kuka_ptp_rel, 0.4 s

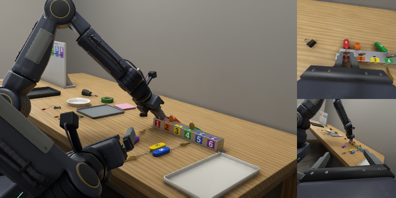R joints 8 33 2 101 64 81 21, 449 -48 151, -8 99 -7, 90 10 43, 110. L joints 10 20 -14 106 -91 30 102, 498 509 56, 44 58 -69, 80 -59 1, 20. Torso joints 373. Camera 626 -637 405, -15 96 -24, 98 17 6

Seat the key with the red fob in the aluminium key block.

R: PTP_REL {A1 0.03, A2 -0.06, A3 0.00, A4 0.03, A5 -0.01, A6 0.04, A7 0.00}
L: PTP_REL {A1 -0.16, A2 -0.73, A3 0.26, A4 -0.23, A5 1.63, A6 0.44, A7 -1.90}
L: GRIP(0.0)
